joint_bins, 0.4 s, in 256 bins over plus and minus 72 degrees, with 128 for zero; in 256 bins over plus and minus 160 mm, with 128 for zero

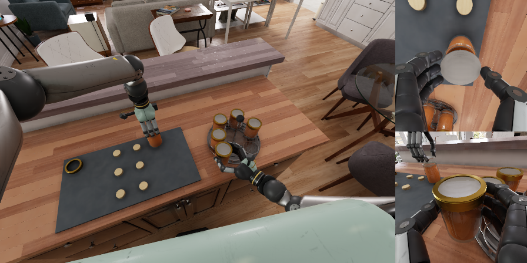R joints 0 65 -70 115 42 7 129, 438 -191 122, 83 53 -14, 54 -84 0, 63, tips 0 -40 145, 23 40 147, 0 40 147, -23 40 146. L joints 93 12 -114 64 -70 12 -26, 629 108 141, 0 1 -100, 99 17 0, 63, tips 0 40 145, 23 -37 147, 0 -40 147, -23 -37 147. Torso joints 932. Base. Camera 127 -16 740, 58 -11 -80, -19 -98 0

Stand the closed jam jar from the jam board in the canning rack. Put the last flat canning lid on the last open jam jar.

125 138 133 121 133 134 142 96 128 128 128 128 128 128 128 128 128 128 128 128 128 128 128 128 128 128 128 98 128 128 128 128 128 128 128 128 128 128 128 128 128 128 128 128
